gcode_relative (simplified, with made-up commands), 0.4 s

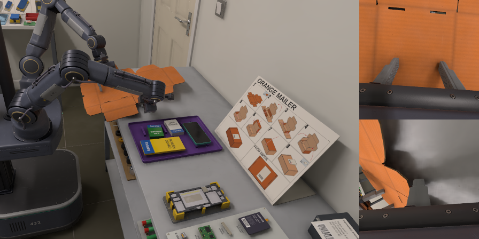R 545 -200 799, -1 71 -71, 1 -71 -71, 0. L 414 -6 801, 20 -42 -88, -98 -1 -22, 75. Base. Camera 229 -1300 1479, 35 76 -54, 93 -34 12

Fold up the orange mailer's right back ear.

T1 G91 G1 X1.6 Y28.5 Z16.5 A-0.9 B0.1 C-0.1 S0.2
T2 G91 G1 X1.4 Y0.6 Z-1.8 A-0.3 B5.1 C-0.2 S75.4
